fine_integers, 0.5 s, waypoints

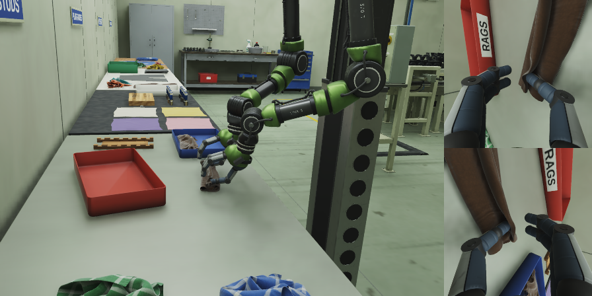R 392 -84 864, 78 4 -62, 62 -12 78, 24, tips 0 -22 146, 12 20 147, -12 19 147. L 406 85 863, 75 -21 -62, -63 3 -78, 25, tips 0 23 146, 12 -19 146, -12 -19 146. Base. Camera 637 1257 1316, -22 -93 -29, -98 21 4
39189,-8402,86423,17931,16202,9096,2417,0,-2185,14580,1152,1961,14696,-1151,1923,14655,40629,8499,86316,-16297,18529,-10037,2452,0,2256,14640,1152,-1909,14630,-1152,-1904,14614,0,0,0

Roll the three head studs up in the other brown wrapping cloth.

39257,-8550,85704,17918,16190,9053,4120,0,-3858,14977,1151,1948,14701,-1152,1927,14653,40740,8590,85725,-16290,18505,-10023,3514,0,3316,14818,1152,-1872,14619,-1151,-1868,14603,9,-4,0
